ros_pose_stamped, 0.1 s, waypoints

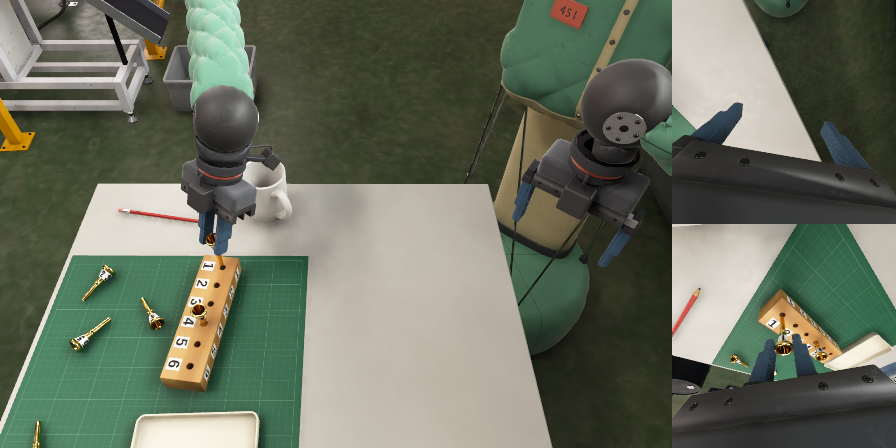R 878 -257 105, 34 0 -94, 0 100 0, 24. L 620 164 211, 0 0 -100, 0 100 0, 110. Camera 1140 213 753, -49 -41 -77, -64 77 -1
right_pose: {position: {x: 0.8775, y: -0.2575, z: 0.1054}, orientation: {x: 0.001, y: 0.985, z: 0.001, w: 0.172}}
right_gripper: {position: 0.0236}
left_pose: {position: {x: 0.6202, y: 0.1645, z: 0.2108}, orientation: {x: 0.000, y: -1.000, z: 0.000, w: 0.001}}
left_gripper: {position: 0.1100}

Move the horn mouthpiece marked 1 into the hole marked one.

right_pose: {position: {x: 0.8775, y: -0.2577, z: 0.1057}, orientation: {x: 0.000, y: 0.985, z: -0.001, w: 0.174}}
right_gripper: {position: 0.0177}
left_pose: {position: {x: 0.6195, y: 0.1643, z: 0.2113}, orientation: {x: 0.000, y: -1.000, z: 0.000, w: 0.001}}
